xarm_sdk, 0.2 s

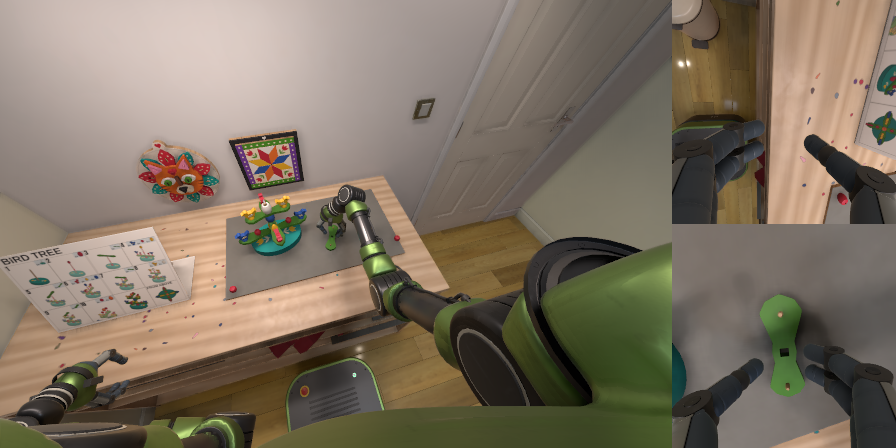R 639 -143 55, 0 0 -100, -36 -93 0, 40, tips 0 -29 146, 12 27 147, -12 28 147. L 294 529 121, 26 -1 -97, 97 -3 26, 39, tips 0 29 146, 12 -27 146, -12 -27 146. Base. Camera 105 -18 842, 58 -16 -80, -26 -97 0
right.set_servo_cartesian([639.5, -143.4, 55.4, -179.9, 0.2, -21.2])
right.set_gripper_position(268)
right.move_thumb(0.0, -29.1, 145.9)
right.move_index(11.5, 27.4, 146.9)
right.move_middle(-11.5, 28.1, 147.0)
left.set_servo_cartesian([294.1, 529.2, 121.0, 165.2, 0.2, 88.4])
left.set_gripper_position(263)
left.move_thumb(0.0, 28.8, 145.7)
left.move_index(11.5, -27.3, 146.3)
left.move_middle(-11.5, -27.3, 146.5)
base.move(0.0, 0.0, 0.0)

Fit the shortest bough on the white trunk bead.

right.set_servo_cartesian([638.9, -143.0, 48.7, -179.9, 0.2, -21.2])
right.move_index(11.5, 27.6, 146.8)
right.move_middle(-11.5, 28.5, 146.9)
left.set_servo_cartesian([294.0, 529.2, 121.1, 165.2, 0.1, 88.4])
left.move_thumb(0.0, 28.6, 145.0)
left.move_index(11.5, -27.3, 146.2)
left.move_middle(-11.5, -27.4, 146.4)
